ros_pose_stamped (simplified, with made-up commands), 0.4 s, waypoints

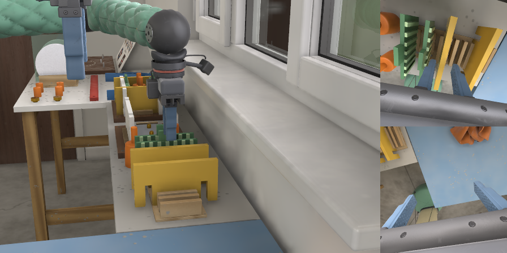R 617 -408 338, 0 0 -100, 0 -100 0, 110. L 779 -106 130, 0 0 -100, 0 -100 0, 30. Base. Camera 650 -1039 445, 17 94 -31, 98 -18 0
right_pose: {position: {x: 0.6166, y: -0.4082, z: 0.3381}, orientation: {x: -1.000, y: 0.000, z: 0.001, w: 0.001}}
right_gripper: {position: 0.1100}
left_pose: {position: {x: 0.7787, y: -0.1058, z: 0.1301}, orientation: {x: 1.000, y: 0.002, z: 0.001, w: 0.001}}
left_gripper: {position: 0.0302}
base: {forward: 0.0000, left: 0.0000, turn_left: 0.000}

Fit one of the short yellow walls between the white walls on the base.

right_pose: {position: {x: 0.6165, y: -0.4081, z: 0.3381}, orientation: {x: -1.000, y: 0.000, z: 0.000, w: 0.000}}
left_pose: {position: {x: 0.7780, y: -0.1054, z: 0.0837}, orientation: {x: 1.000, y: 0.002, z: -0.001, w: 0.000}}
